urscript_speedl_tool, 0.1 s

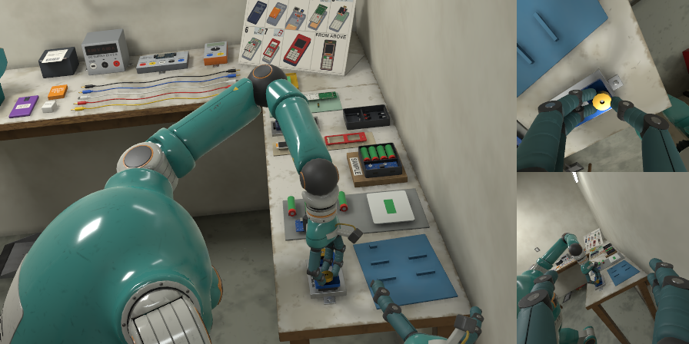R 167 712 759, 7 7 99, 90 42 -10, 126, tips 0 -75 146, 12 74 147, -12 74 147. L 40 944 1122, 0 100 -2, -55 -2 -84, 17, tips 0 18 146, 12 -17 146, -12 -15 145. Base. Camera 995, -6 52 85, 99 11 0

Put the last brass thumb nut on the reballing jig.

speedl(in_tool([0.000, 0.000, 0.000, 0.00, 0.00, 0.00]), a=5) # right
rq_move(0) # right
set_thumb([0.000, 0.000, 0.000]) # right
set_index([0.000, 0.000, 0.000]) # right
set_middle([0.000, 0.000, 0.000]) # right
speedl(in_tool([0.006, 0.001, -0.002, -0.07, -0.01, 2.07]), a=5) # left
rq_move(250) # left
set_thumb([0.000, 0.000, 0.000]) # left
set_index([0.000, 0.000, 0.000]) # left
set_middle([0.000, 0.000, 0.000]) # left
set_base([0.000, 0.000, 0.00])
